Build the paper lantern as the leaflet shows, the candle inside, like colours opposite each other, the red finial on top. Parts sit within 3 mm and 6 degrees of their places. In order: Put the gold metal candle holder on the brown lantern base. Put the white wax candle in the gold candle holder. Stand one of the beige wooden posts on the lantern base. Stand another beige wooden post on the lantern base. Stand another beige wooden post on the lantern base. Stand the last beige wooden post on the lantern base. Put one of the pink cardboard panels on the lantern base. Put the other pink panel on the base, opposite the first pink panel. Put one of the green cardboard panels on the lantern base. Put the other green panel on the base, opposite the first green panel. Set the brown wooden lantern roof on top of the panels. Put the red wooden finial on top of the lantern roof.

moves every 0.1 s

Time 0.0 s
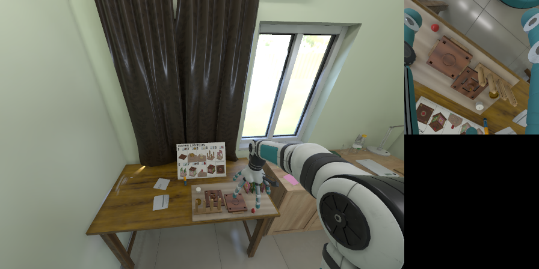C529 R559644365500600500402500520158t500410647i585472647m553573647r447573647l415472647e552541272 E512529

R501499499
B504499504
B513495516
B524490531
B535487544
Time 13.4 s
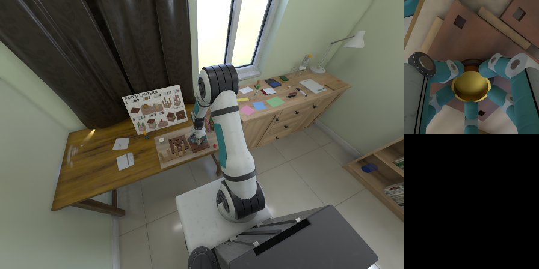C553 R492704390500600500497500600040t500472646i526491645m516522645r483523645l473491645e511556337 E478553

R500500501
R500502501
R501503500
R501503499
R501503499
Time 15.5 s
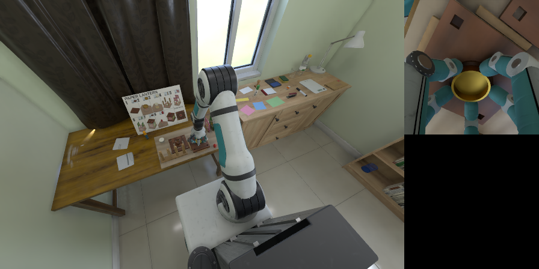C553 R492706390500600500497500600044t500469647i528490646m518523646r482524646l471490646e510557338 E478553

Rm501502500l498499500
Rr499501500
Rt500499500i502500500m501502500r500501500
R500495499t500499500i502500501m501502501r500501501
R499486499m501502501r499502501l499500501
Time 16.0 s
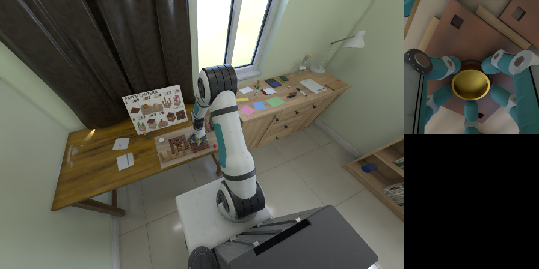C553 R492705390500600500497500600050t500466647i531490646m519526646r481526646l469490646e510557338 E478553

R492477500
R474471501i501500500
R457472502
R447480503
R443489504
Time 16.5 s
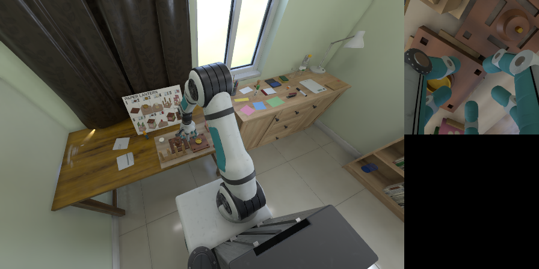C553 R472692392500600500497500600052t500466647i532490646m520527647r480527647l468489647e505553331 E478553

R441495504
R440497504
R441500503
R441502503m501501500
R442506504
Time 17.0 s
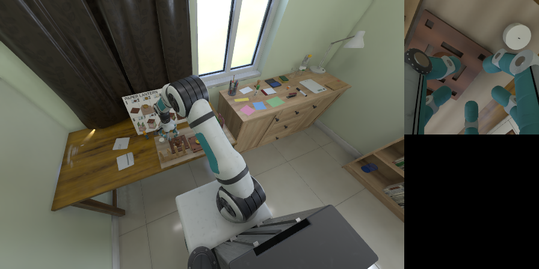C553 R439692394500600500497500600052t500466647i533490646m520527647r480527647l468489647e489563332 E478553

R447511504
R458518502
R471521501
R487520501
R498515500
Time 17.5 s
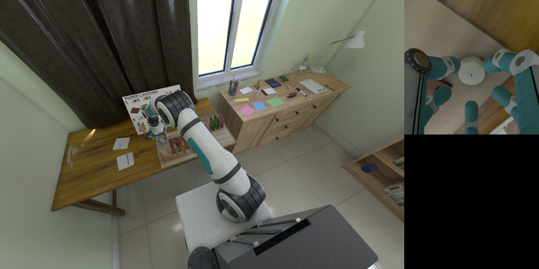C553 R422703395500600500497500600053t500466647i533490646m521528647r480527647l468489647e478578335 E478553

hold
R502500500
hold
hold
R501506500t500502500i498500500m499498500r501499500l501500500
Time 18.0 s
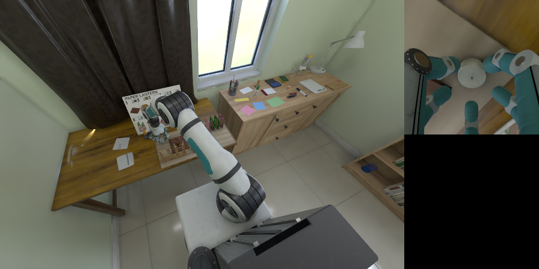C553 R422704395500600500497500600053t500466647i533490646m521528647r480527647l468489647e478579335 E478553

R501512500t500504499i496501499m497496498r504496498l506502498
R501513499t500501500i500500501m499499500r501499500l501500500
R501509499i500500501
R501504499m500501501
Rl499500500
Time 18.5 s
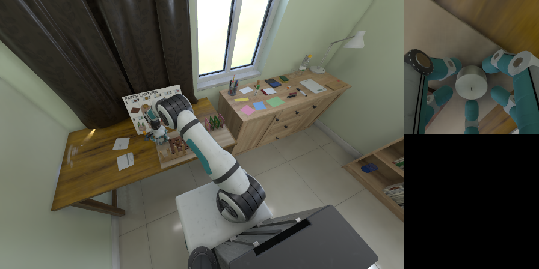C553 R422709395500600500497500600049t500467646i531490647m519527647r481526647l469490647e477582336 E478553

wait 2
Rt500503500i496501500m498497500r502497500l503501500
Rt500505500i494502499m497496500r503496500l504501500
Rm497496500r503496500
Rt500505500i494502500m497496500r503496500l504501500
Rt500504500m497496500r503496500l504502500
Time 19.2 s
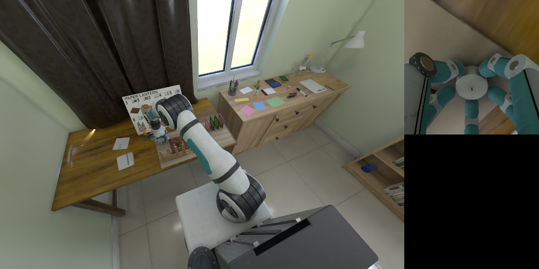C553 R422709395500600500497500600039t500473646i526492646m516523647r484522647l473491646e477582336 E478553

Ri497501500m498497500r502497500l504502500
Rt500505498i493503496m495493496r505493496l507503497
Rt500511494i484505491m490486491r510486491l515505492
R502493500t500512493i483506490m489485490r511485490l516505491
R503483500t500510495i485505492m491487492r510487492l514504493
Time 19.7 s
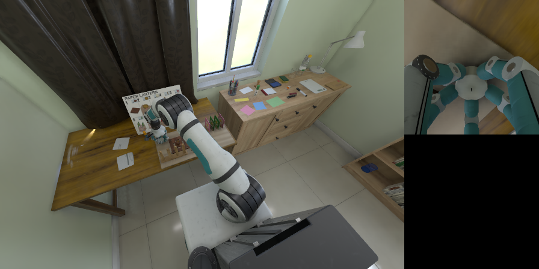C553 R422709395500600500497500600032t500476646i523492646m514519646r486519646l477493646e477582336 E478553

R513473499500501500500t500509496i487504494m492489494r508489493l512504494
R529468497500502500500t500510495i485505492m491487492r510487492l514504493
R544472496500502500500t500511495r510486491l515505492
R553481496500502500500t500512494i483506491m490486491r511485491l516505492
R558489496500502500500t500511495i485505492m491487492r510487492l514505493
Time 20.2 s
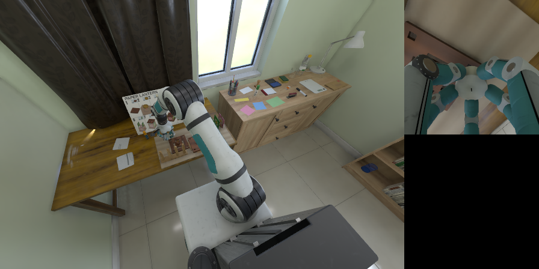C553 R439695394499600500500500600032t500476646i523492646m514519645r486519646l477493645e487565333 E478553

R560493496500502500500
R560497495499503499500t500513494i482506490m489485491r511485490l517505491
R559499495499503499500t500514493i480507489m488483489r513483489l519506489
R559500495500502500500t500516492i478508487m486481487r514481487l521506488
R559501495500502500500t500513493i481506490m488484490r512484489l518505490
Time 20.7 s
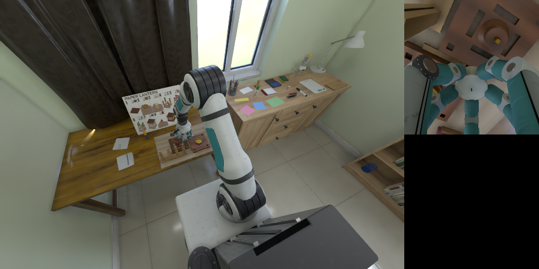C553 R471694392499600500504500600031t500476645i522492646m514519645r486519646l477493645e503555332 E478553

R555503496500502499500t500511495i484506492m490487492r510486492l515504493
R547505497500502499500t500513493i482506490m489485490r511484490l517505491
R533508497t500515492i480507488m488483488r513483488l519506489
R517511498t500513493i482506490m489485490r512485490l517505490
R505510499t500510495i486505493m491488493r510488492l514504493
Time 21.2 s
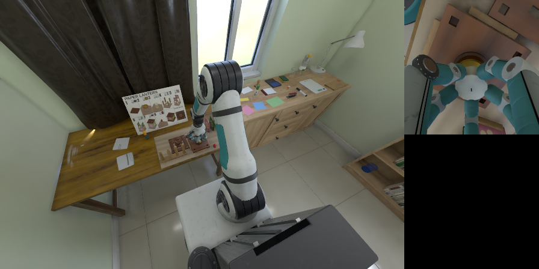C553 R492698390499600500507500600031t500476645i522492645m514519645r486519646l477493645e512553334 E478553

R501505499i485505493r510487492
Rt500511495m491487493
Ri484505492m491487492
R501499500
R501500500
R501502501499500501500
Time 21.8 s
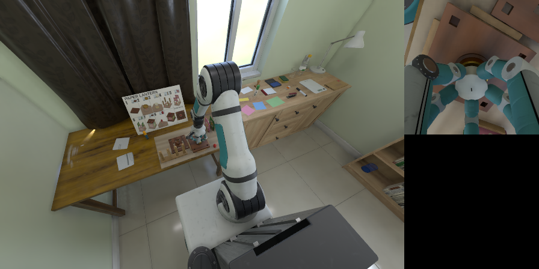C553 R492700390500600500507500600032t500476646i523492646m514519646r486519646l477492645e511554335 E478553

R501503501
R501504500
R501504499
R501504499i485505492r509487492
R501503499
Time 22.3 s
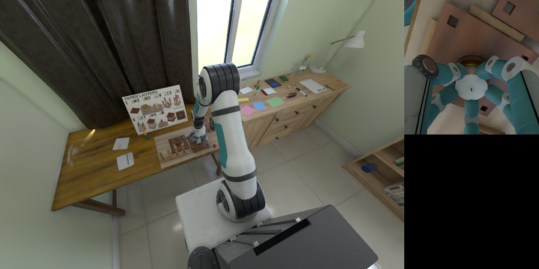C553 R492702391499600499507501600032t500476646i523492646m514519646r486519646l477492645e511555337 E478553

R501503499
R501502499
hold
hold
Rt500506498i492503497m495494497r505494497l507502497
Rt500499500i499500500m500499500r500499500l501500500
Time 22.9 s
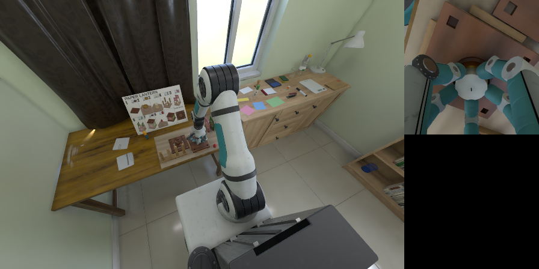C553 R492703390499600499507501600032t500475646i523492646m514519646r486519646l477492645e511556337 E478553

Ri501500500m500501500r500501500l499500500
Rm501501500r500501500
Rt500500499i501500499r500501499l500500499
Rt500499500m501501500l499500500
Rt500498500i502499500m502502500r499501500l498499500
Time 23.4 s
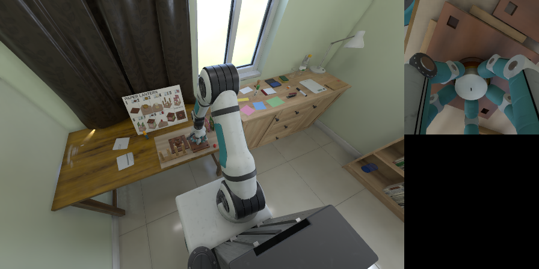C553 R492703390499600499507501600036t500473646i525491646m515520645r485521645l475491646e511556337 E478553

R501500500t500498500
R500494500t500499500i501500500
R500482499500501500500t500499500i502500500m501502500r499502500
R500466498500503500500m501502501r499502501l499500501
R499452498500505500500i502500501r499502501
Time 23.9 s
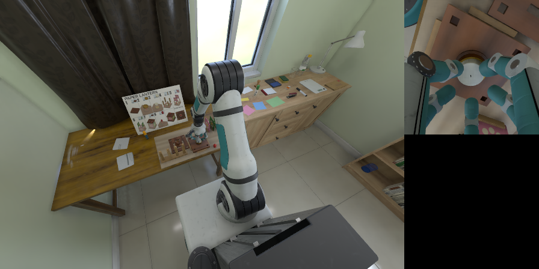C553 R492696390499600499509501600041t500471646i527491646m517523646r484522646l473491646e512552333 E478553

R496443495500507500500t500499501r499502501l499500501
R491441491500509500500l499500500
R483447485500511500500
R474457477500513499500
R466474470499515499500
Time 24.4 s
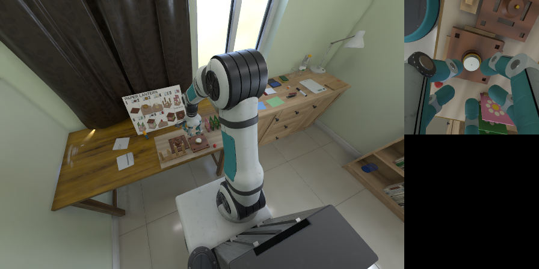C553 R482666382500600501530500596043t500470647i528491647m517524647r483524647l472491646e515538313 E478553

R461494466499516500500
R464517468500516500500
R472535476500514500500
R484542485500510501500
R494538493500506501500
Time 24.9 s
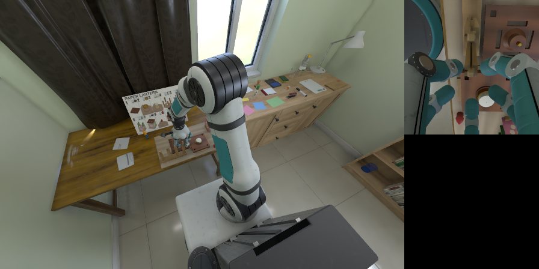C553 R468680369500600500552500585043t500470647i528491647m517524647r483524647l472491646e507540313 E478553

R500530498
R501522500
R501513500
R501505499
hold
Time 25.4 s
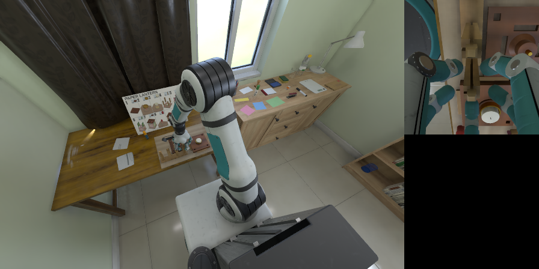C553 R467689369500600500553500585043t500470647i528491647m517524647r483524647l472491646e503545318 E478553

hold
hold
Rt500504500i496501500m498497500r502497500l503501500
Rt500508500i493502500m496495500r504494500l506502500
Rt500511500i490503500m494492500r506491500l509503500
Rt500511500i489504500m493491500r507490500l511504500
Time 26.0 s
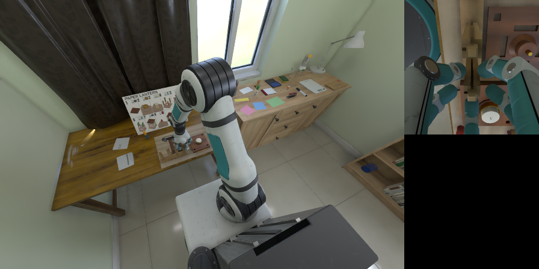C553 R467689369500600500553500585032t500477647i523492647m514520647r486520647l476492647e503545318 E478553

Rt500506500m493491500r506491500l511504500
Rt500506500i494502500m497495500r504495500l505502500
Rt500501499i497501499r501499499l505502499
Rt500506497i492503496m496494496r505494496l506502497
Rt500511494i486505492m491489492r510487491l512504493
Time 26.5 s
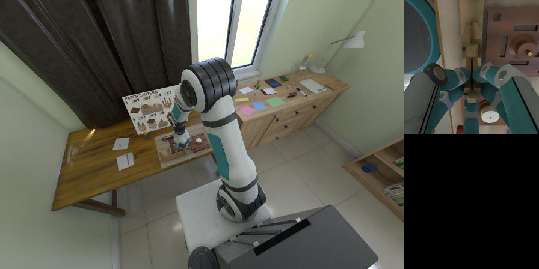C553 R467689369500600500553500585018t500483647i516495647m510513648r490514648l485495647e503545318 E478553

Rt500514492i482506488m488484488r513483487l517505489
Rt500511494i486506491m490487490r511485489l514504491
Rt500508495i490506493m492490492r510487491l511503493
Ri492507495r509488492
hold
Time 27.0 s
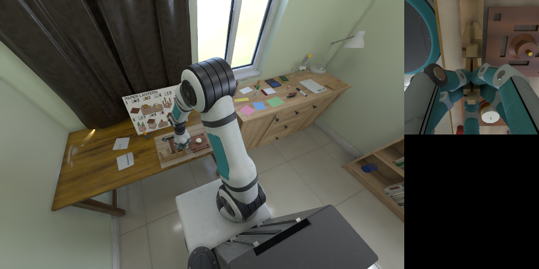C553 R467689369500600500553500585015t500485646i513494646m510512646r490513647l486495646e503545318 E478553

R501495500m491490493r509487491
R501488500
R505479503
R510471509
R519471521500500499500
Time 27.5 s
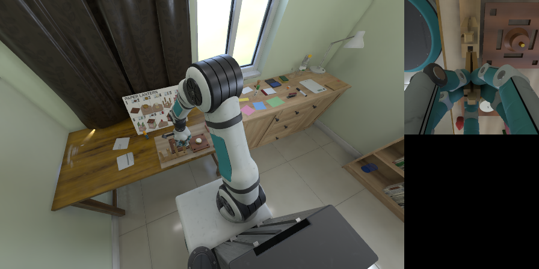C553 R469681371500600500553500585016t500485646i513494646m509513646r490513647l486495646e507541315 E478553

R529478533
R535488541500500499500t500509496i491508494r510486491l511504494
R537494543501500499500m490490492r510486490
R538499543501500498500t500510495i489509493m489488491r511484489l513505493
R538502542t500511494i488510492m488487490r512483488l515505491
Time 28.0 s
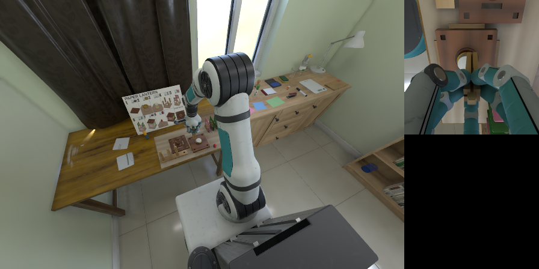C553 R486674392502600501553498585015t500485646i513495646m509513646r490513647l486495646e513543322 E478553

R534508538t500512493i487510491m488486489l515506490
R527513530501499499500r513483487
R518516520
R508516508501500499500
R502512501t499509495i490509493m489488491r511484489l513505492
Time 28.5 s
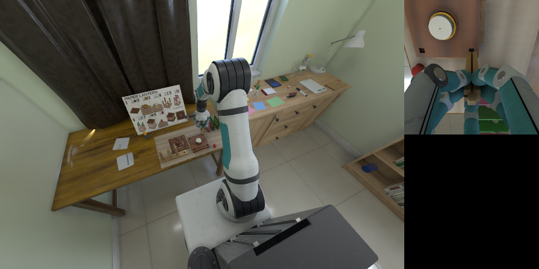C553 R498682406503600501552498585015t500486646i513495646m509513646r490513647l486496646e516551333 E478553

Rt499507496i493508495m491490492r509486491l510504494
hold
hold
R501500499t499507496i493508495r511486490
R501502498501499500500
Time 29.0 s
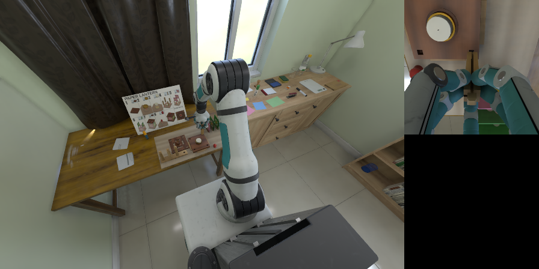C553 R498683406503600502552497585016t500485646i513495646m509513646r489513647l486495646e516551333 E478553

R501504498
R500504499
R500504500
R501504500
R501504499
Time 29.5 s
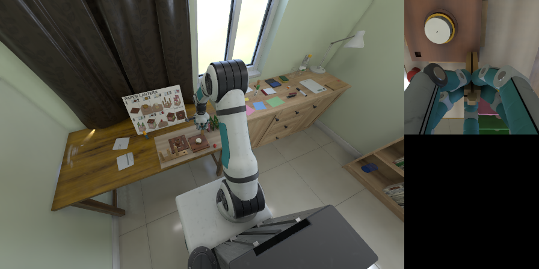C553 R498686406504600502551496586016t500485646i513495646m509513646r489513647l486495646e516552334 E478553

R501504499
R501503499t499507497i494508496m491489493l510505494
hold
Rt499508496i493508495m491488492r512485489l511505493
Rt499509495i491509493m489487490r513483487l513506492
Rt499511494i489509492m488485489r514482486l514507491
Rt499505497i495505497m494492495r507491494l507503496
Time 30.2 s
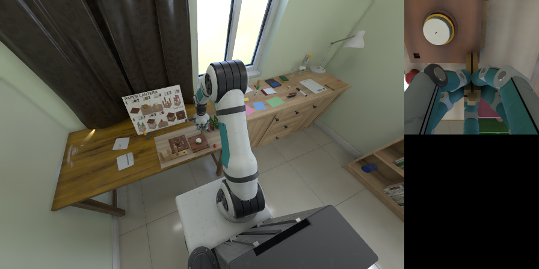C553 R498687406503600502551496586015t500486646i513496646m509513646r490513647l486496646e515553335 E478553

Rt500499500i500500501m500500501r500500501l500499500
Ri501500500m500501500r500501500l499500500
Rt500499500i501500500m501501500r500501500l499500500
Rt500499500i501500500r500500499
Rt500498500i502500500m501501499r500500499l499500500
Rt500494500i506499500m503504499r497503499l495498500
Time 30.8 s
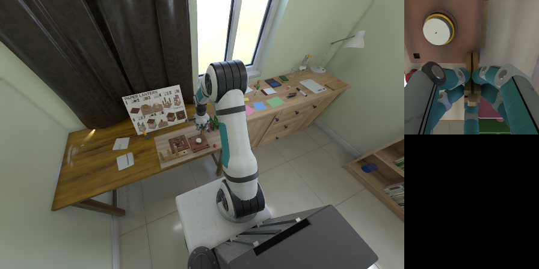C553 R498687406504600502551496586021t500483646i515494646m510515646r488515647l484495646e515553335 E478553

Rt500492500i510498500m505507499r495506499l491497500
Ri508498500m504505500r496505499l493497500
Rr498503500
Rr500501500
hold
R500493500
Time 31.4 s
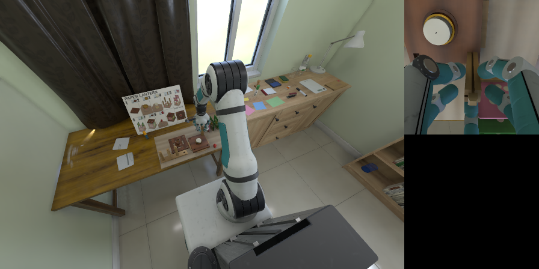C553 R498687406504600502551496586034t500475646i524492646m514520646r485520646l476492646e515553335 E478553

R500482500
R498468497
R495454492
R485453483
R472464472499500501500
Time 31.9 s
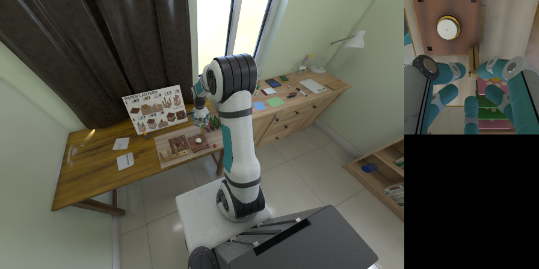C553 R495670403503600503551496586034t500475646i524492646m515520646r485520646l476492646e516544324 E478553

R463479463
R459492459499501501500
R457498457499501501500
R457500457
R458502457499500501500
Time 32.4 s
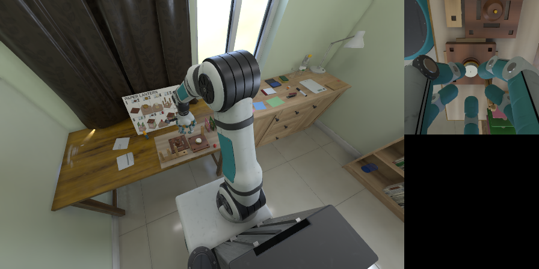C553 R472664381502600502552497585034t500475646i524492646m515520646r485520646l476492646e511538311 E478553

R459508458499500502500
R465519465499500502500
R476535474
R486542485499501502500
R495539494
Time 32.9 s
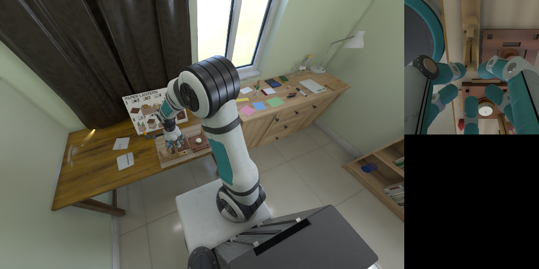C553 R456678365501600501553499585034t500475646i524492646m515520646r485520646l476492646e502542311 E478553

R500530499
R502521499
R502512499
R501505499
hold
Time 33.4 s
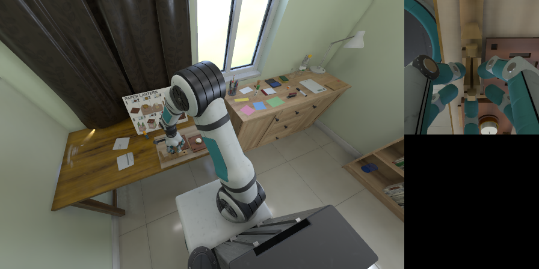C553 R456689364500600500553500585034t500475646i524492646m515520646r485520646l476492646e497546316 E478553

R501499500
hold
Rt500503500i497501500m499498500r502498500l502501500
Rt500507500i494502500m497495500r504495500l505502500
Rt500510500i491503500m495493500r506492500l509503500
Rt500506500m495493500
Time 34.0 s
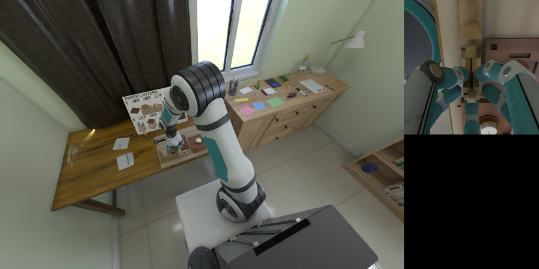C553 R456689365500600500553500585021t500483647i518494647m512516646r489515647l481494646e497546317 E478553

Rt500504498i494502497m497496497r504495497l505502497
Rt500508496i489504494m493491494r507490494l511504494
Rt500512493i483505489m490487490r511486489l515505490
Ri484505491m491488492r510486490
R501494499l514505492
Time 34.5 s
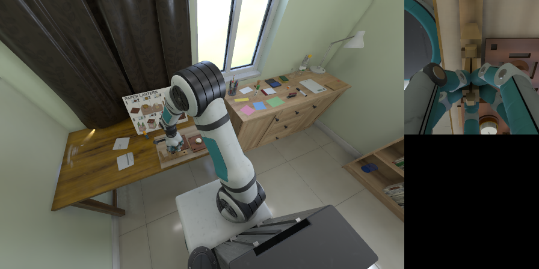C553 R456689364500600500553500585014t500486645i512494645m509512644r490514646l485495645e497546316 E478553

R501486499i488507493r510485490
R507479502500507500500
R517474505500517499500i489508493
R528477510500527499500
R538486514500533499500
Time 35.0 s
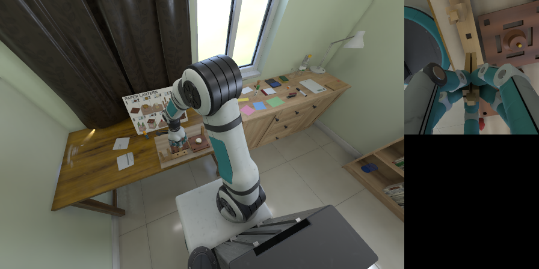C553 R464678368501600500576499565015t500486645i513494645m509512644r490514646l485495645e504541312 E478553

R545495516500536499500
R547498516500537499500
R548499516500537499500i489509492
R548499516500537499500
R547499517499537499500
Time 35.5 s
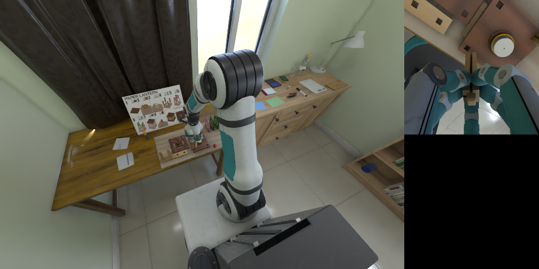C553 R489677377501600499600499501015t500486645i513494645m509512644r490514646l485495645e514539314 E478553

R547500517499536499500
R543502516500534499500
R537505513500531499500i490510493m491489493r510484489
R526509509500523499500
R514513504500512499500
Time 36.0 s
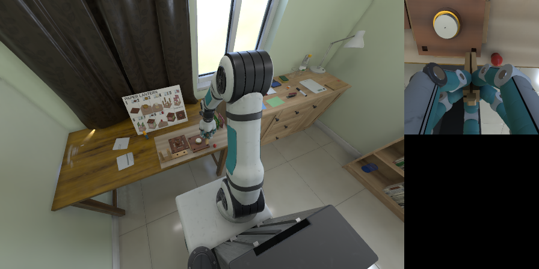C553 R508681384501600497586498449015t500486645i513495645m508512645r490514646l485495645e521541320 E478553

R504511501500504499500
R501506499
hold
hold
Rt499509495m492489492l513506492
R500500500
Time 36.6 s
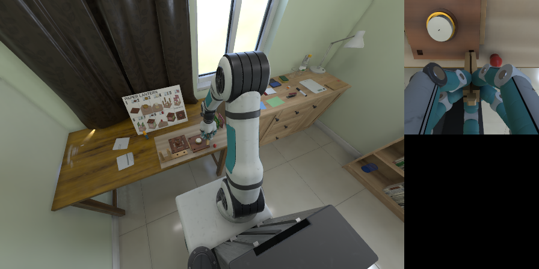C553 R508683384501600496585497448015t500486645i513495645m508512645r489514646l485495645e521542323 E478553

R500502500501501499500
R500504500501501498500
R501504499
R501504499
R501504499
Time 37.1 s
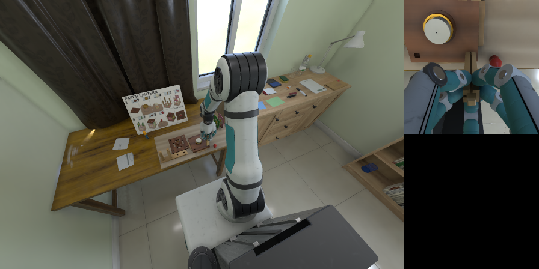C553 R508685384503600497585496447015t500486645i513495645m508512645r489514646l485495645e521543324 E478553

R501504500
R501504500t499509495i491510493m492488491l513507492
R501503499
hold
hold
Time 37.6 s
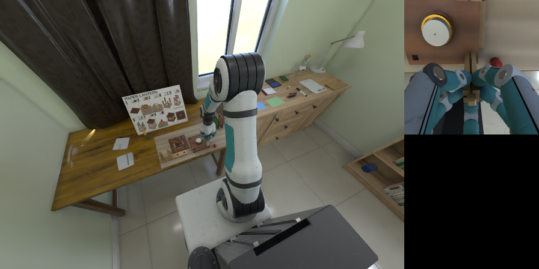C553 R508687384503600497585496447015t500486645i513495645m508512645r489514646l485495645e520544325 E478553

Rt499504498i495505497m496494497r506491495l507503497
Rt500499500i499500500m500499500r500499500l501500500
Ri501500500m500501500r500501500l499500500
Rm500501500
Rt500499499i501500499m500501499r500500499l499500499
Rt500499500i502500500m501501500r500500499
Rt500494500i506499500m503504499r497503499l495499499
Rt500492501i509498501m505506501r496506500l492498501
Rt500493501
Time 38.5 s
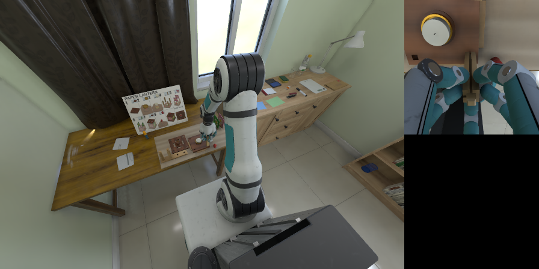C553 R508688384503600497585496447026t500480645i518494645m511517645r487518646l480494644e520544325 E478553

Rr499503501l496499502
R500494500t500498501i502500501
R500483500i501500501l500500501
R498469499500499500500
R494455496500498500500
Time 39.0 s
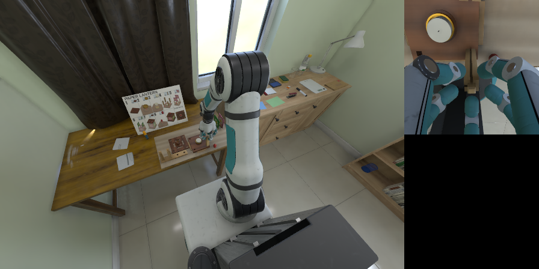C553 R508681384503600497585496447034t500475646i524492647m514520646r485521647l476493647e521541320 E478553

R482454492500496501500
R467463486500495501500m500500501
R455478482500494501500
R448490480500493501500
R446497479500493501500
